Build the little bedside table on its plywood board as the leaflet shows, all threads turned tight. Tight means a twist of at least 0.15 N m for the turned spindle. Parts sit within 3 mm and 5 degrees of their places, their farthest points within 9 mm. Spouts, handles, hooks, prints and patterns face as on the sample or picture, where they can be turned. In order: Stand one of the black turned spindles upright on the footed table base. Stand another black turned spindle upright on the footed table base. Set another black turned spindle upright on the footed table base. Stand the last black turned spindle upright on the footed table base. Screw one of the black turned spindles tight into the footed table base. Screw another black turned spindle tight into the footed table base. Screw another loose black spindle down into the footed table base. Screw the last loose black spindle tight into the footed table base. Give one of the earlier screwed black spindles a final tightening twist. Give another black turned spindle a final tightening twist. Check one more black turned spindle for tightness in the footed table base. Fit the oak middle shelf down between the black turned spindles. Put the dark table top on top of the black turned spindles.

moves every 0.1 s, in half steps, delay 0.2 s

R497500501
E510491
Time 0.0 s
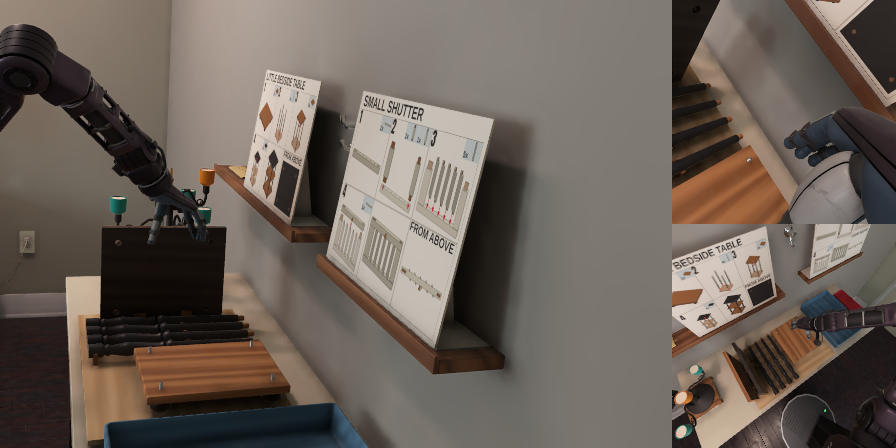C513 R426599607500600500574500567081t513490603i518589604m503590605r489590602l476588586e377516548

E531471
E552451
E559444
E545458
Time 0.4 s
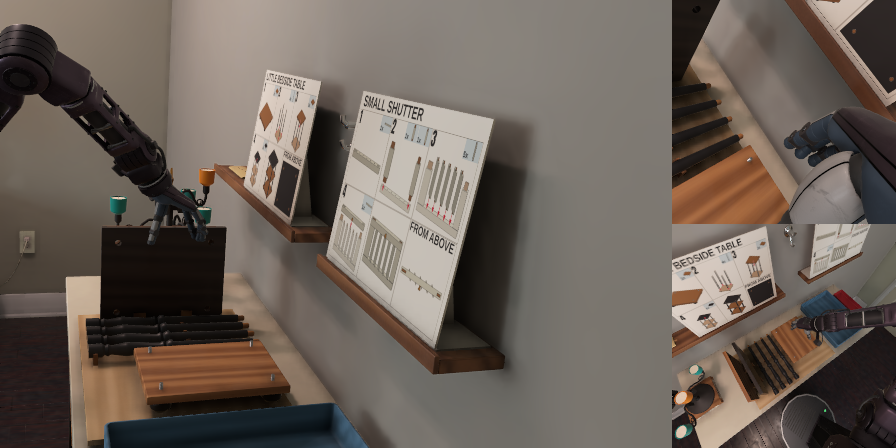C513 R426599607500600500574500567081t513490603i518589604m503590605r489590602l476588586e377516548

hold
hold
hold
hold
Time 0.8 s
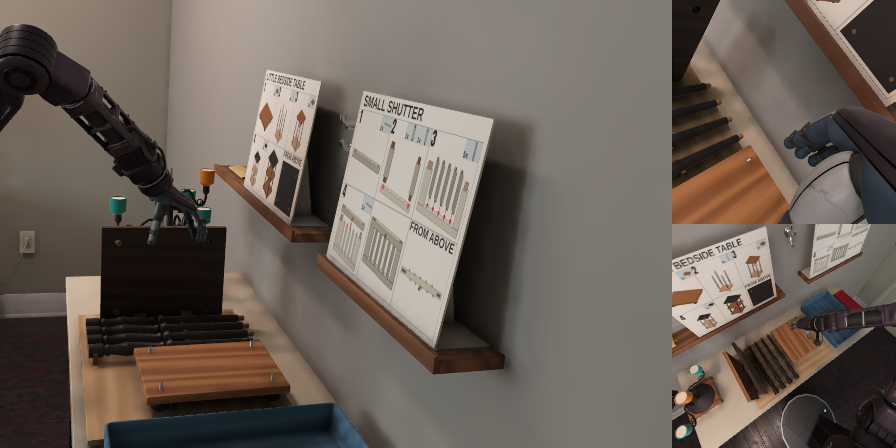C513 R426599607500600500574500567081t513490603i518589604m503590605r489590602l476588586e377516548

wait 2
B500500499
B499495491
B497486474
B494477457
B493471444
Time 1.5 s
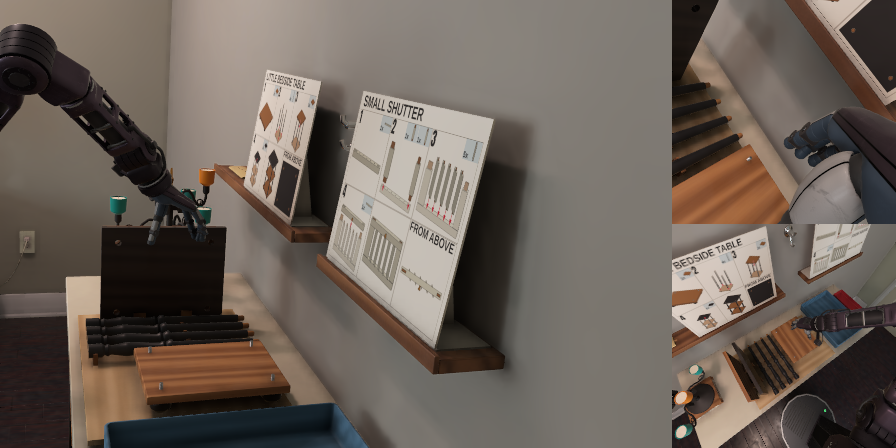C513 R426599606500600500575500566081t513490603i518589604m503590605r489590602l476588586e376516547

R500500493 B492469442
B493472447
B495479461
B498489479
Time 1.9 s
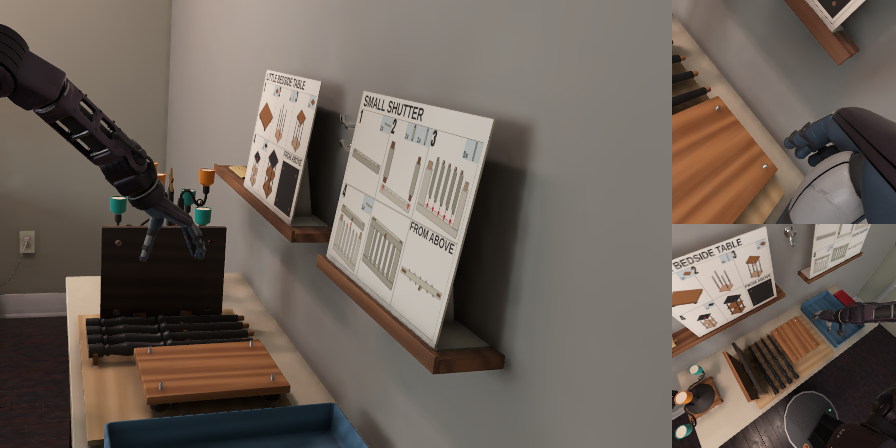C513 R431600574500600500584500554081t513490603i518589604m503590605r489590602l476588586e372516524

hold
hold
hold
hold
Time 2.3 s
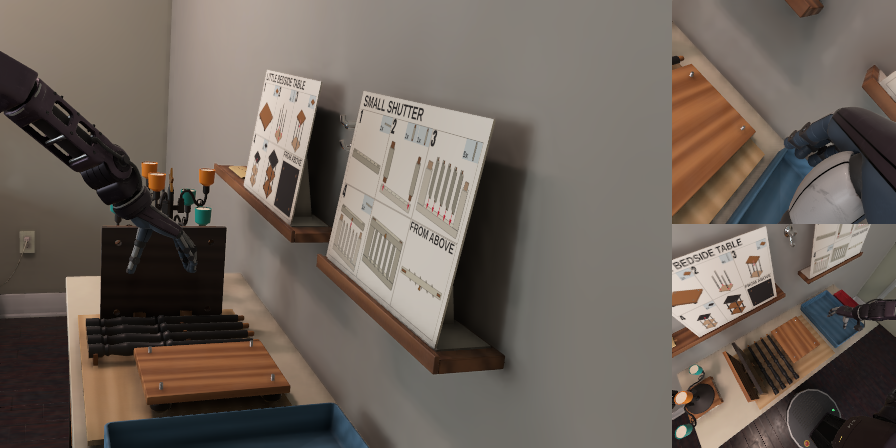C513 R431599558500600500588500548081t513490603i518589604m503590605r489590602l476588586e369516513

hold
hold
hold
hold
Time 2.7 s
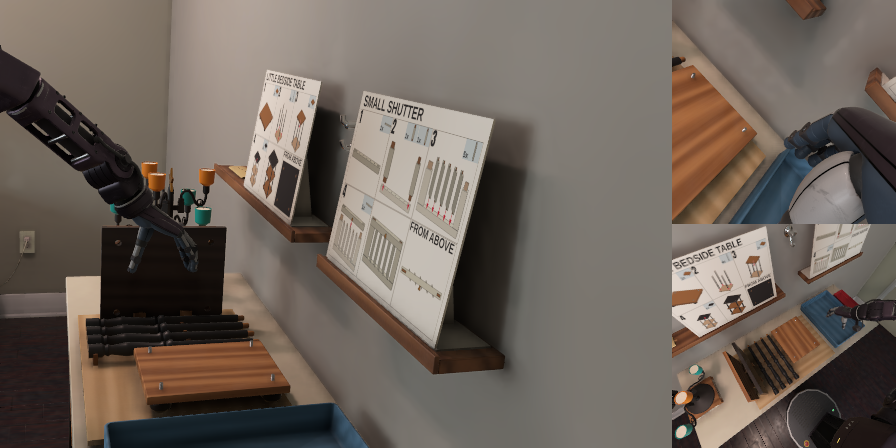C513 R431599559500600500588500548081t513490603i518589604m503590605r489590602l476588586e369516513

hold
hold
hold
hold
hold
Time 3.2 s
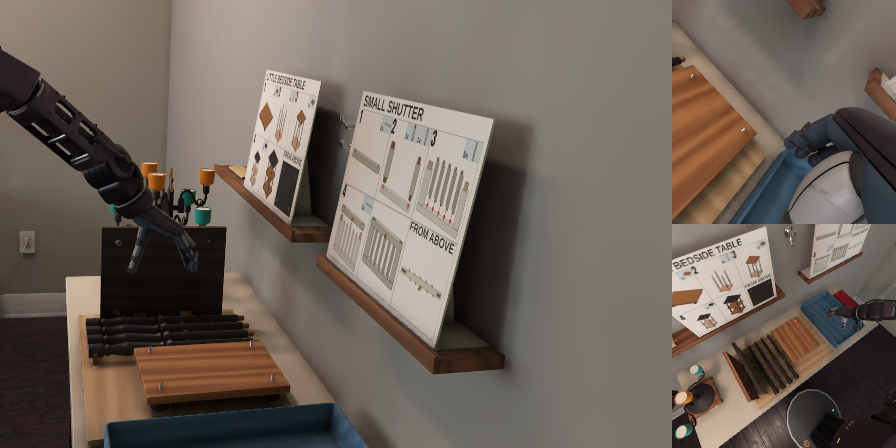C513 R431599559500600500588500548081t513490603i518589604m503590605r489590602l476588586e369516513

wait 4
R496500505
hold
hold
R499498502
hold
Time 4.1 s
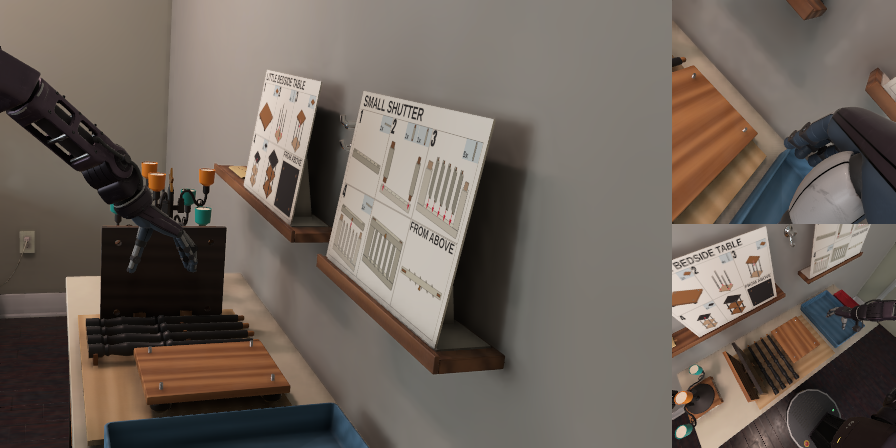C513 R431599559500600500588500548081t513490603i518589604m503590605r489590602l476588586e369516513

hold
R499504502
R498512504e501514498
R498526504e500528500
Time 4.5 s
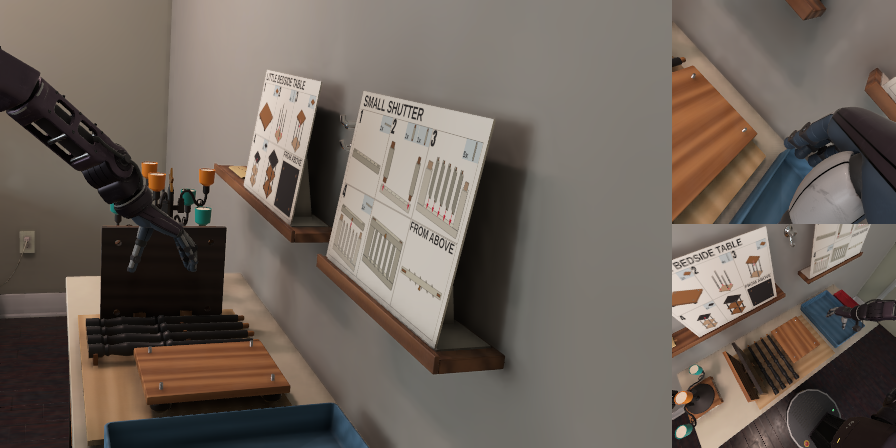C513 R431599559500600500588500548081t513490603i518589604m503590605r489590602l476588586e369516513

R498540504e500542500
R499552502e503550497
R497558501e506554496
R497552501e503550497
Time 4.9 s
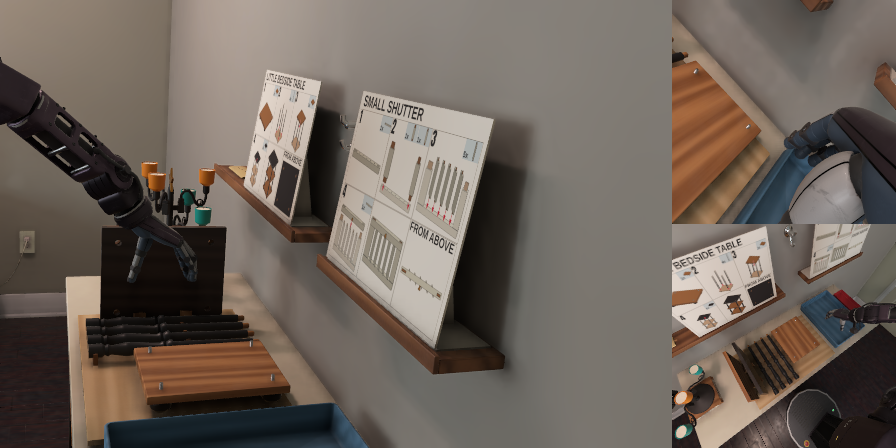C513 R431605559500600500588500548081t513490603i518589604m503590605r489590602l476588586e369521513

R497546503e501548498
R498544504e500546500
R499544502e500546500
R499544502e500544500
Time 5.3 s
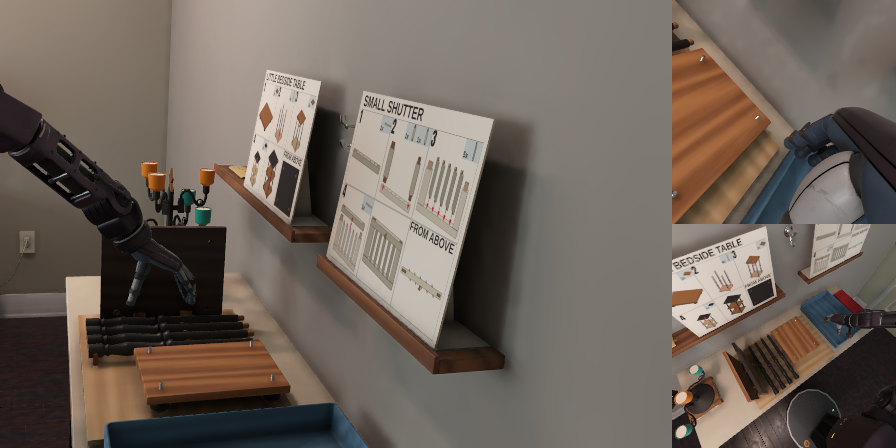C513 R431615559500600500588500548081t513490603i518589604m503590605r489590602l476588586e370531512

R499544502e500544500
R497544501e500546500
R499544502e500546500
R499544502e500546500
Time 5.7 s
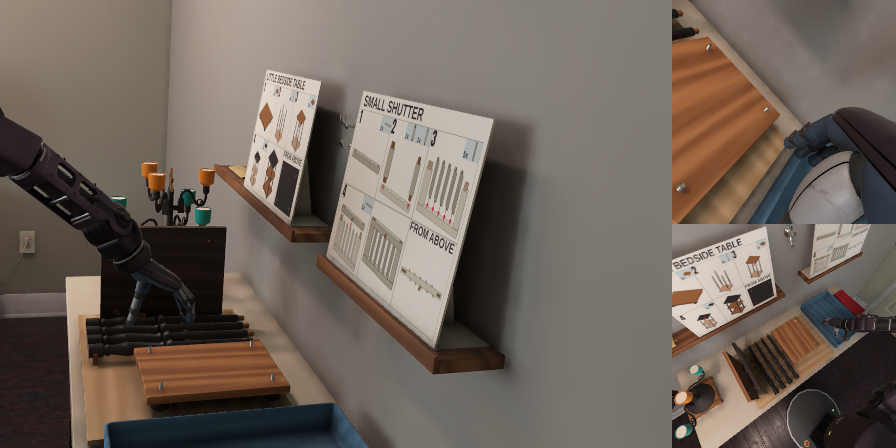C513 R431624559500600500588500548081t513490603i518589604m503590605r489590602l476588586e370539512

R498544504e500546500
R497538503e495542502
R497526501e492532503
hold
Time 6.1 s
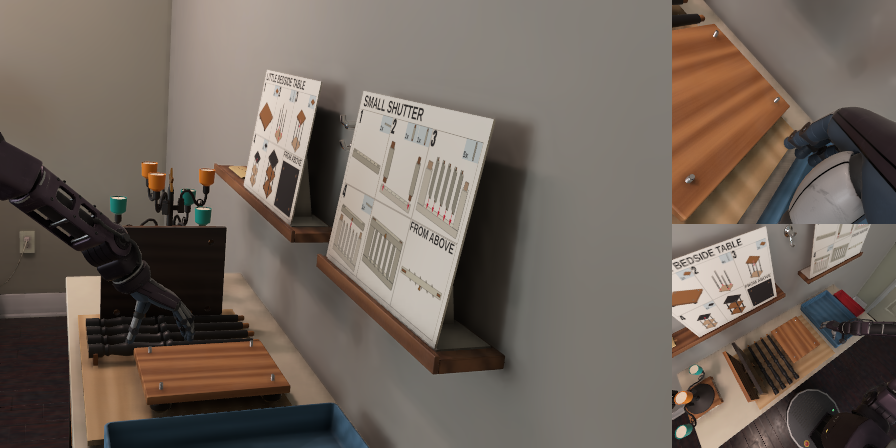C513 R431633559500600500588500548081t513490603i518589604m503590605r489590602l476588586e370548513

R499502502
hold
hold
hold
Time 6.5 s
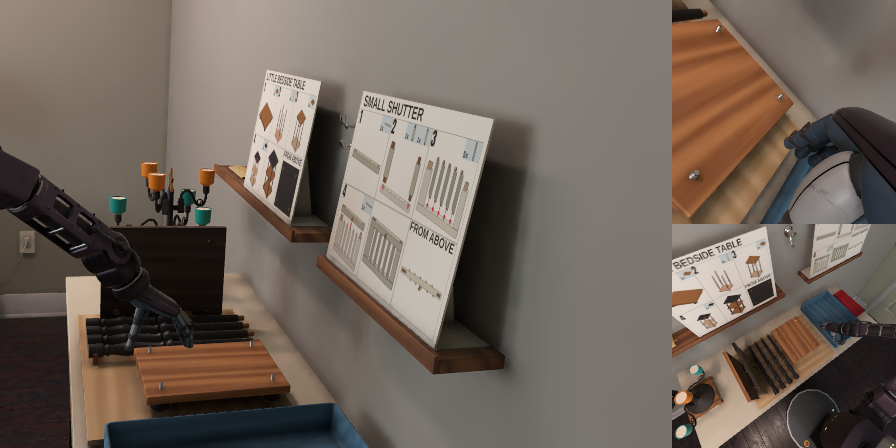C513 R431635559500600500588500548081t513490603i518589604m503590605r489590602l476588586e369552513

Re501508492
Re499534467
Re499564443
Re499584432
Re501592437
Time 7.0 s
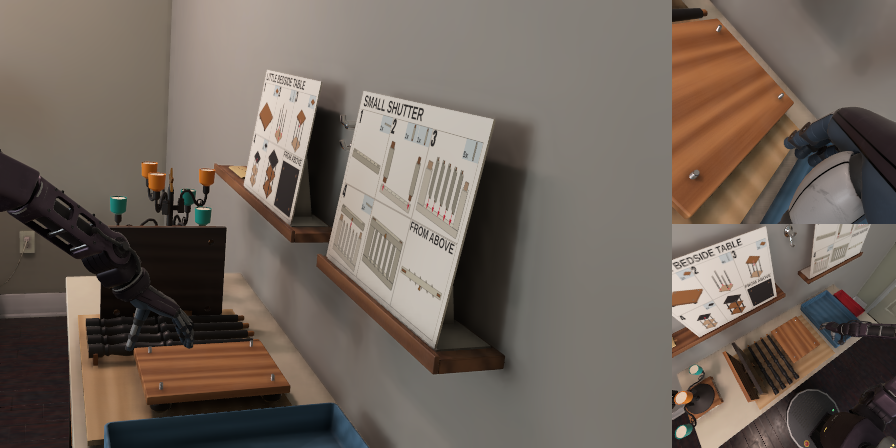C513 R431635559500600500588500548081t513490603i518589604m503590605r489590602l476588586e369554511

Re504598447
Re504600456
Re506596467
Re508590477
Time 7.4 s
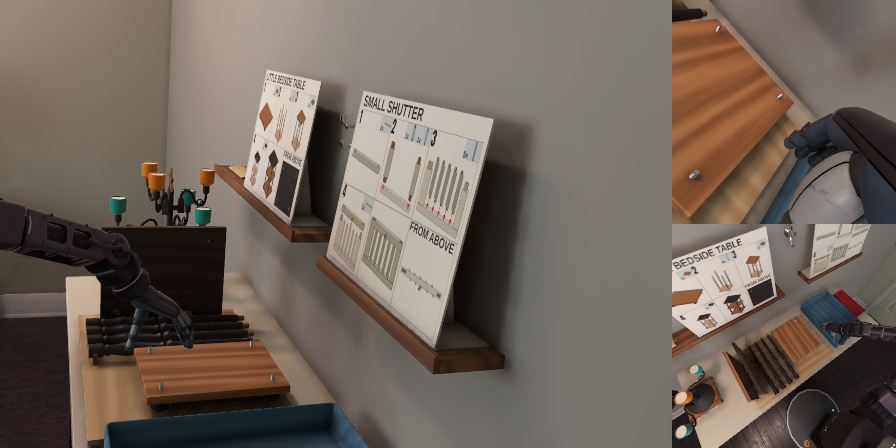C513 R431635559500600500588500548081t513490603i518589604m503590605r489590602l476588586e369571499

Re506574485
Re506560492
Re506548496
hold
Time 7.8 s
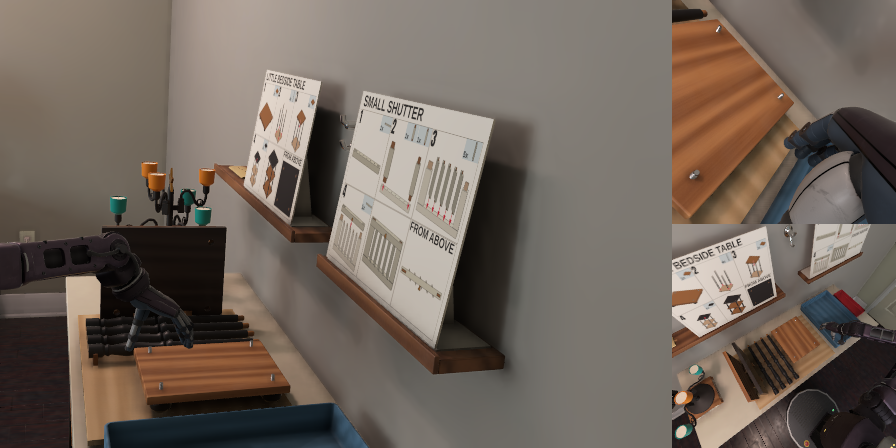C513 R431635559500600500588500548081t513490603i518589604m503590605r489590602l476588586e370589494

Re503522497
hold
Re503516499
hold
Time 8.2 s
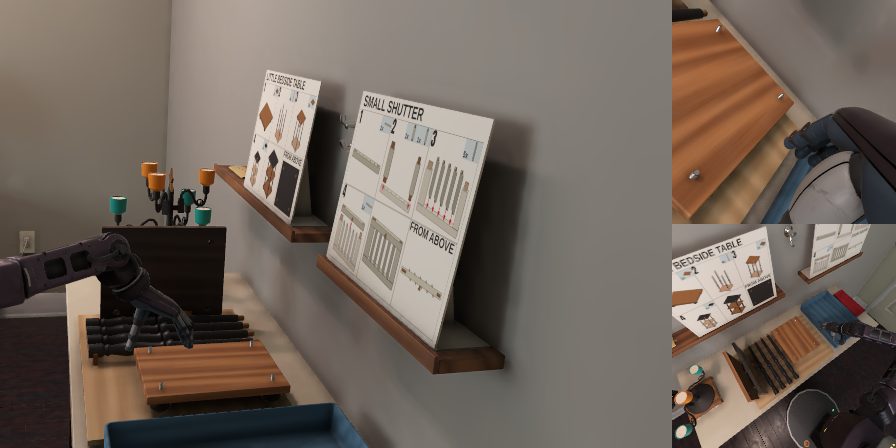C513 R431636559500600500588500548081t513490603i518589604m503590605r489590602l476588586e371596493

hold
hold
R509518524499502502500
R520540548499504502500
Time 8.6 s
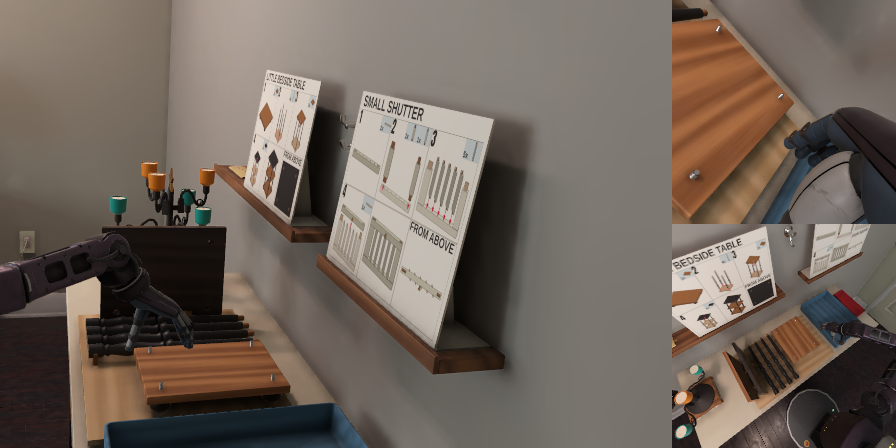C513 R431635559500600500588500548081t513490603i518589604m503590605r489590602l476588586e371598493

R535560570498506504500
R543568582496508505500
R553566589496508505500e575580583
R563558591498506505500e573554593
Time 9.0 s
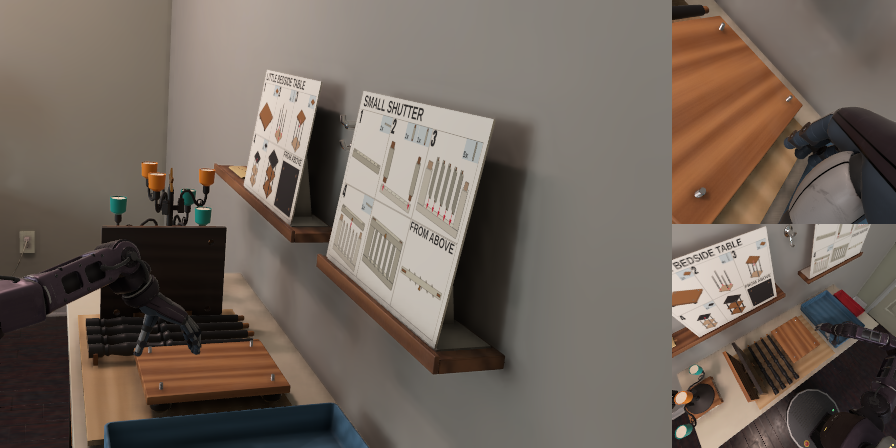C513 R434642567498600500589502546081t513490603i518589604m503590605r489590602l476588586e379606499

R574544589498504504500e569522596
R582532586497504503500e565508601
R588520582497504503500e558500606
R591514581498502504500e552496615
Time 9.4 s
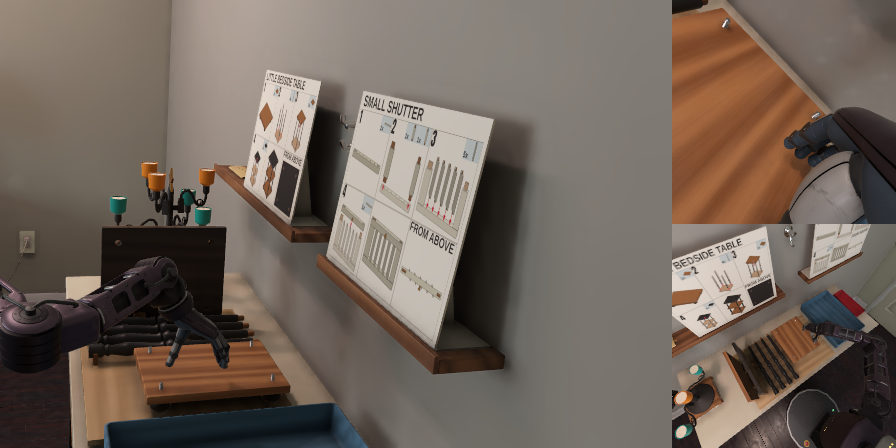C513 R446654584494600498590507542081t513490603i518589604m503590605r489590602l476588586e394618517

R589510585498502504500
R579502589498504505500
R547486597495506507500
R516472599494506508500e514464622
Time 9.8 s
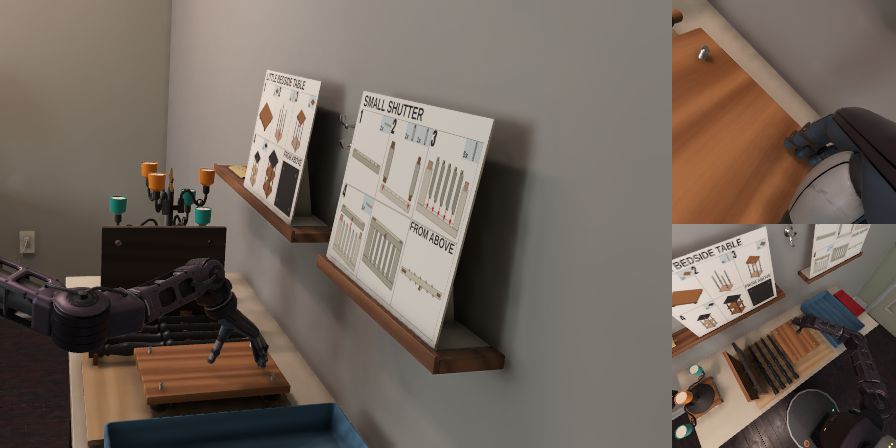C513 R464657600490599496591511541081t513490603i518589604m503590605r489590602l476588586e405618539

R494466583497506507500e508456591
R489470559498506505500e503458563
R493482530e500476530
Re498496510
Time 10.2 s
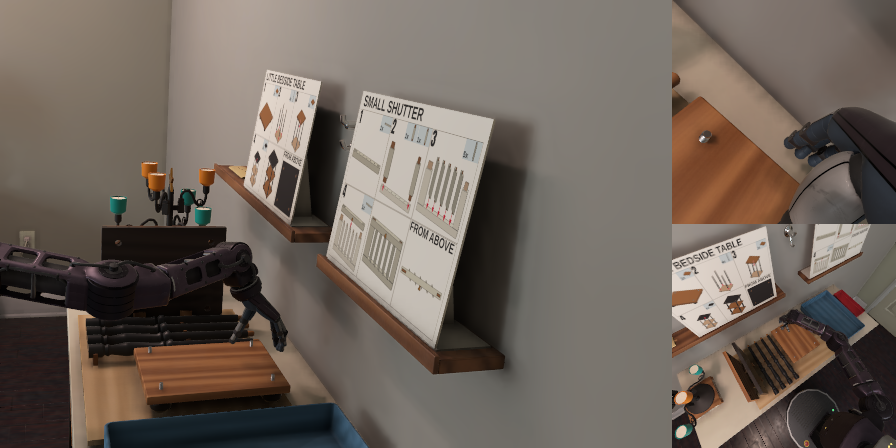C513 R469654618483598493591518537081t513490603i518589604m503590605r489590602l476588586e408612563

hold
hold
R497498501
hold
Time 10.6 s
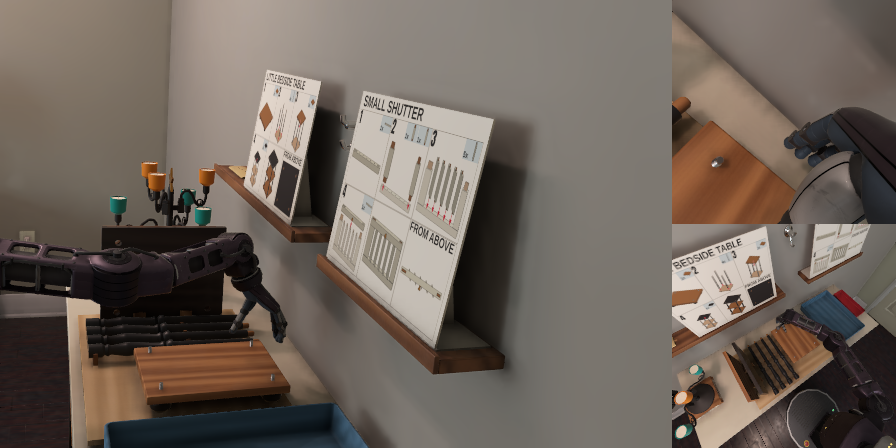C513 R468652622482598493592519535081t513490603i518589604m503590605r489590602l476588586e408609568

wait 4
R498498499
hold
hold
hold
R496522500
R495546498
R493560497
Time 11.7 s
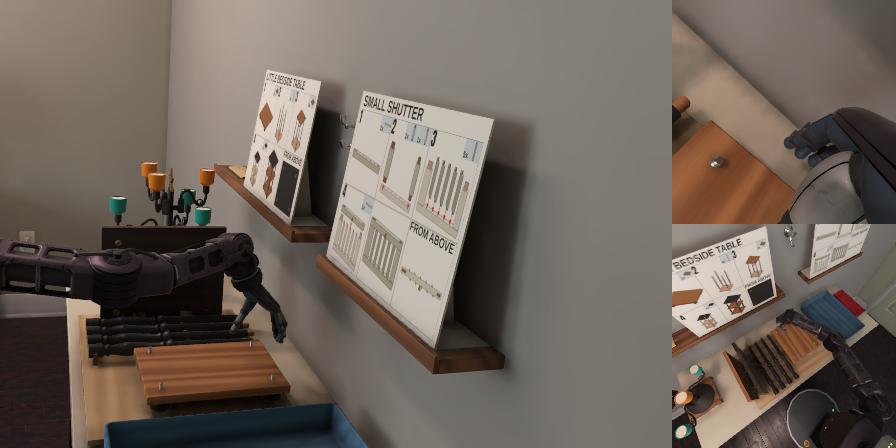C513 R469652622482598493592519535081t513490603i518589604m503590605r489590602l476588586e408609567

R491552496
R484532493
R478514490
R475502487
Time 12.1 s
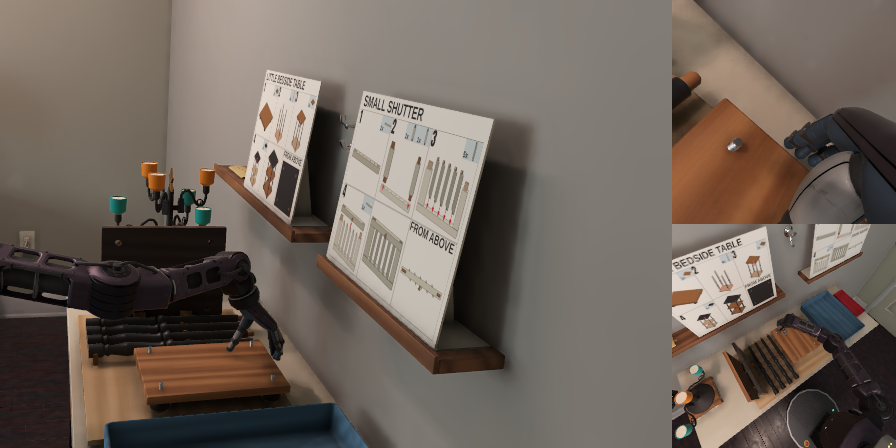C513 R467663621482598493592519535081t513490603i518589604m503590605r489590602l476588586e408615566

R473496486
R481478489i500495502e503484477
R489456495i499494502m500497501e505468489
R484442502i499494502m500496501r500498501e507452490
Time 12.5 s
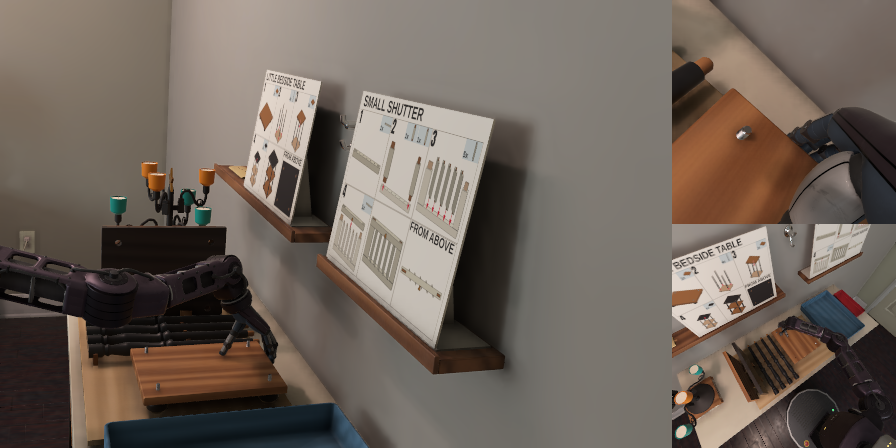C513 R464663619483598493592519535081t513490603i518593603m504592605r490592602l476588586e408616560

R464444506e503450477
R438456508i500501500m500499500e501448463
R417470505m500501500e501446457
R420482502i500502500
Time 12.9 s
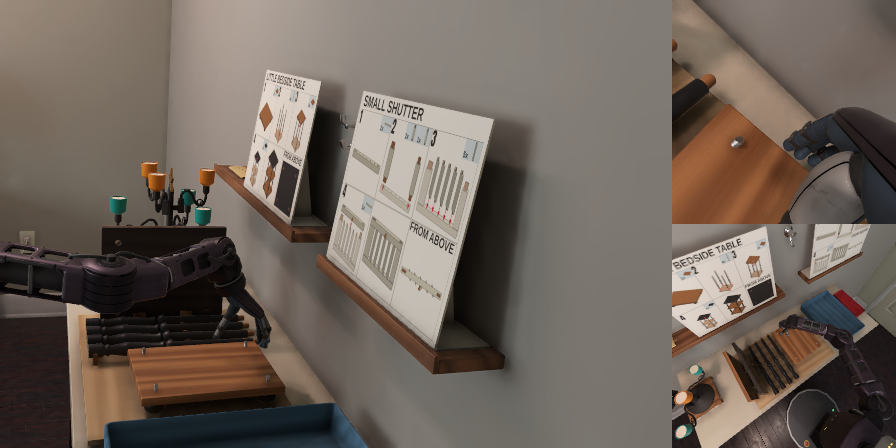C513 R459653619483598493592519535081t513490603i517587605m504588606r490590603l476588586e409609557

R438488501
R464492502
hold
hold
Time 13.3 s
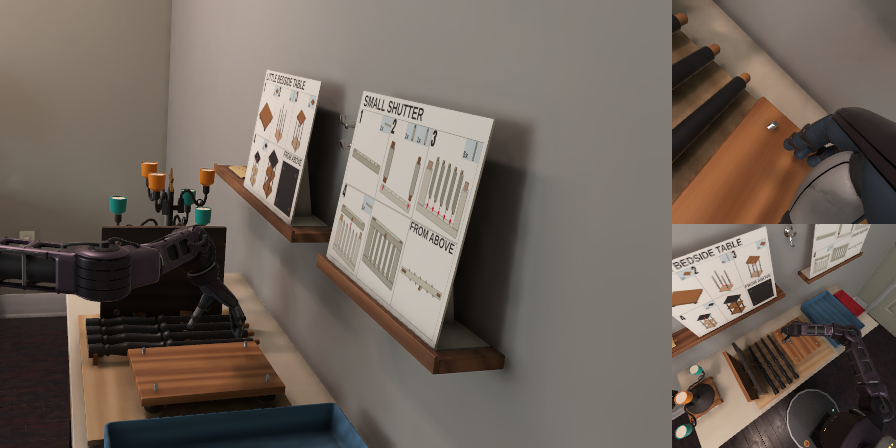C513 R446650619483598493592519535081t513489603i517587605m504589606r490590603l476588586e408602550

hold
R497496501
R497484501e500464500
R497468501e500446500
R499450502e500438500
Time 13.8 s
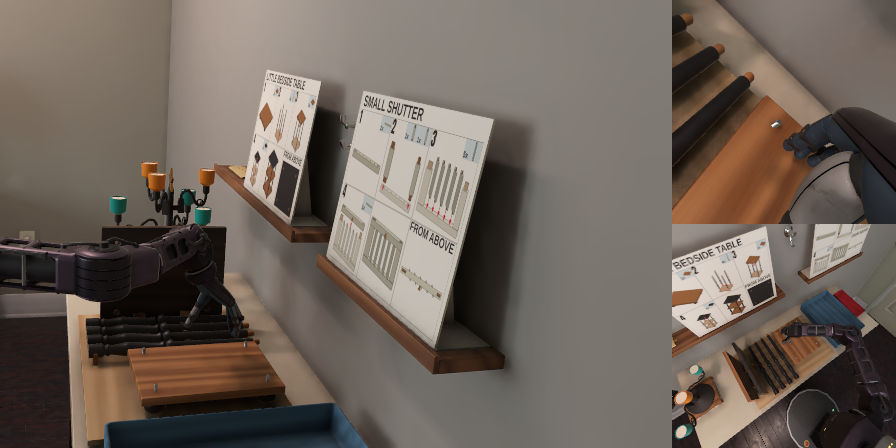C513 R445649619482598493592519535081t513489603i517587605m504589606r490590603l476588586e408601550

R497442501e500444500
R497434501e500442500
R497432501e499442497
R497440501e500446500
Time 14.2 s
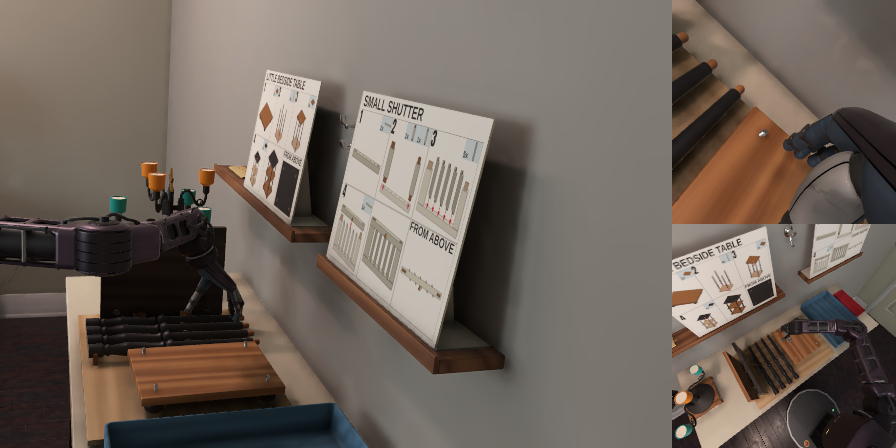C513 R445640619482598493592519535081t513489603i517587605m504589606r490590603l476588586e408591550

R497450501e500450500
R497452501e500452500
R497454501e501454498
R497460501e501456498
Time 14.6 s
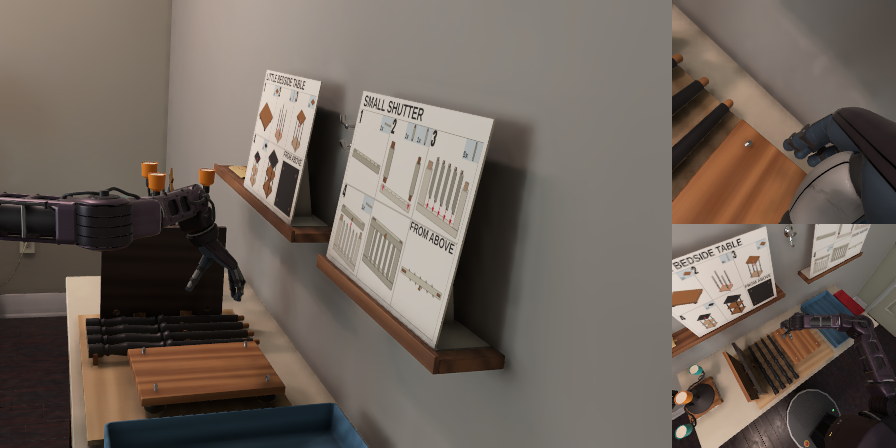C513 R445629620482598493592519535081t513489603i517587605m504589606r490590603l476588586e408580550

R497476501e500468500
Re500484500
hold
hold
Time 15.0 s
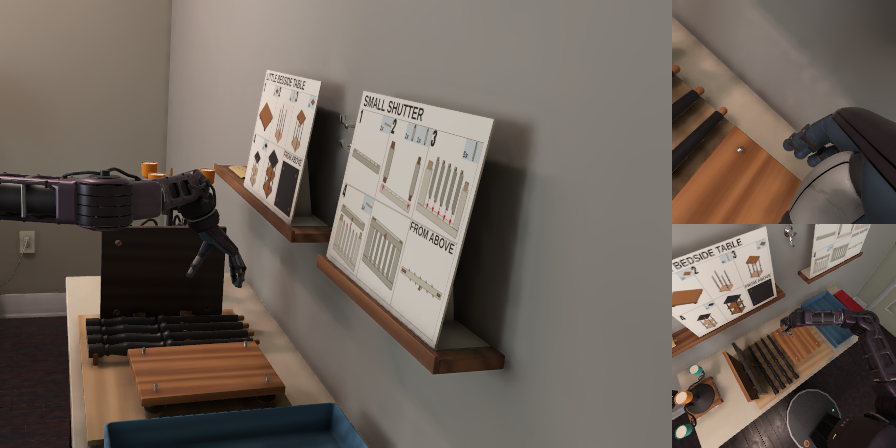C513 R445622620482598493592519535081t513489603i517587605m504589606r490590603l476588586e408571550

hold
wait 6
R490504502503490499500t500501501i500501500m500499500r500499500l500499500
R484512506505480498500t500501500i501500500m500500499r500497500l500498501
R479520508508470497500t500512503i500494502m500497500l500498501
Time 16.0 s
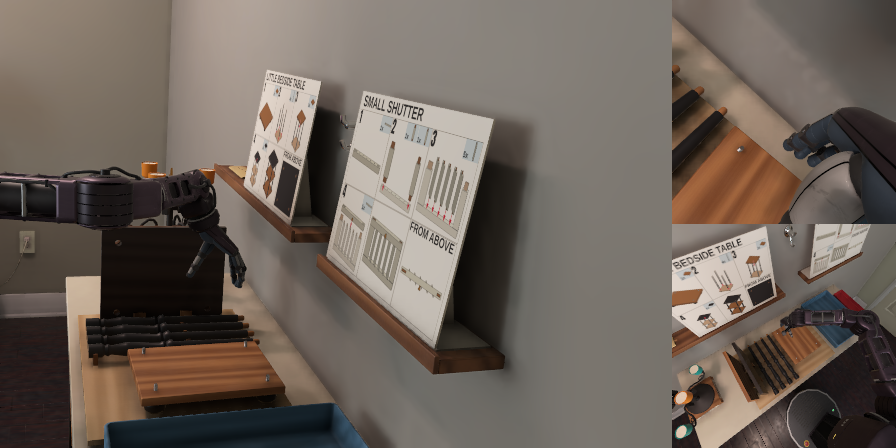C513 R445622620482598493592519535081t513489603i517587605m504589606r490590603l476588586e408571550

R476524509510464498500t500505501i500496500m500496499r500497499l500498501
R474528510510458498500t500508502i500496501m500498500r500497499l500498501
R471528511510458498500t501519502i500491501m500494500r500496500l500497502
R473528512510458498500t500500499i500499499m500496500r500497500
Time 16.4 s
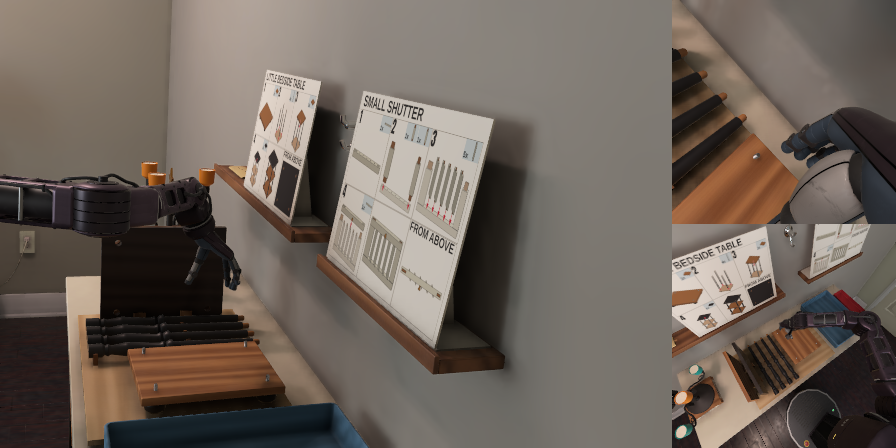C513 R442626621485599495584516552076t512496605i518583606m504587605r490586603l476586587e408574546

R473526512512458499500t500499500i500499500m500498500r500496500l500496502
R472528509512458499500t500511499i500493500m500494500
R472528509511460496500t500498498i500498499m500495500r500496500l500497501
R473528512511460496500t500496498i500499499l500498501
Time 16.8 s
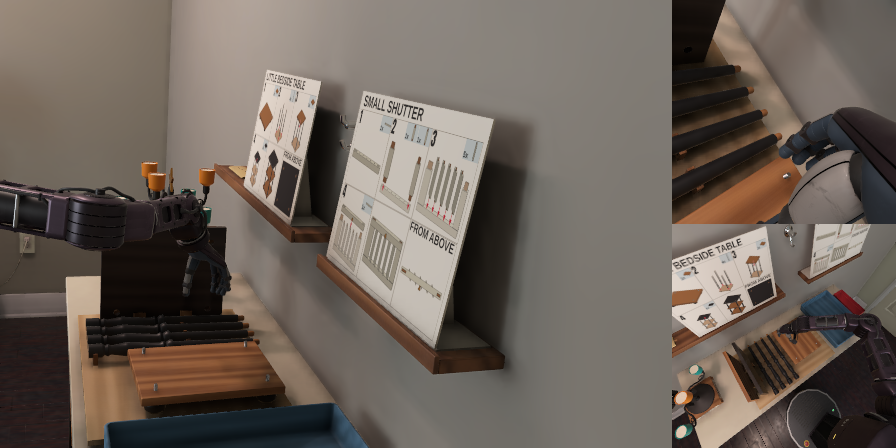C513 R437632623487599497566510575066t513502606i518579606m504582605r490582602l476582589e407578543

R473528512511458496500t500493498i500501499m500497500r500496500l500497501
R474526510510458498500t500503500i500497500m500497500
R474526510510458498500t501518500i500490500m500495500r500496500l501496501
R474528510512458499500t500507500i500496500m500498500
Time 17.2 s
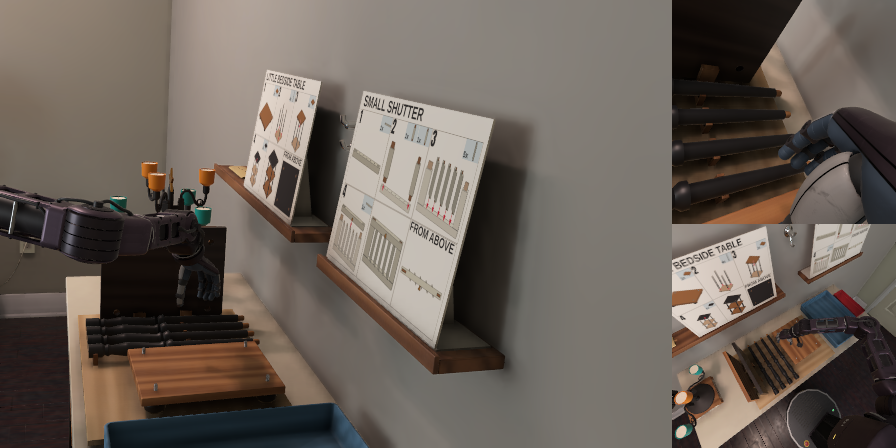C513 R432637625490599501543503590062t513502605i518576605m504577605r490578602l476579590e406583541

R474528510512458497500t501518498i500490500m500493500r500495500l500496501
R473528512511458496500t499495499i500501500m500497500e498524510
R473528512511458496500t499496500i500499500m500496500r500495500l500496500
R473528512510458498500i500502500l500497500
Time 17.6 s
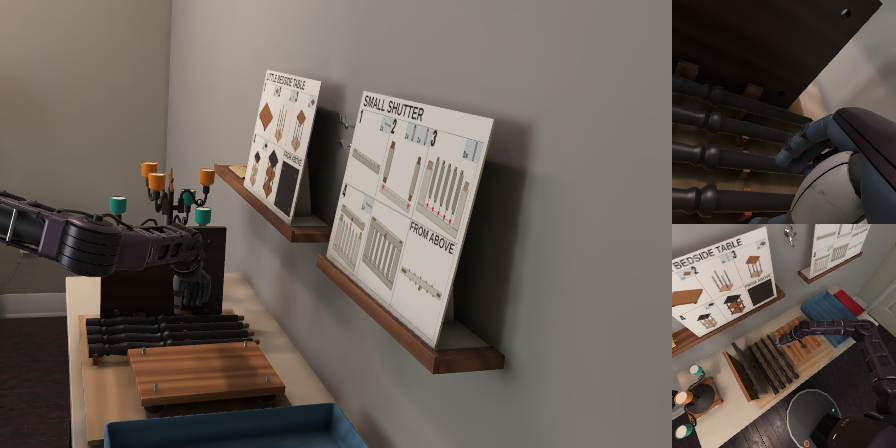C513 R428643627490599506515496599043t513514605i518569605m504572605r490573602l477575591e406589541

R474528510510458498500t500499500m500499500r500496500l500496500
R475526511511460496500t501508499i500496500m500499500l500498500
R476524509509464495500t500502500i500498500m500497500l500498500
R482518507508472497500t501511498i500494499m500496499
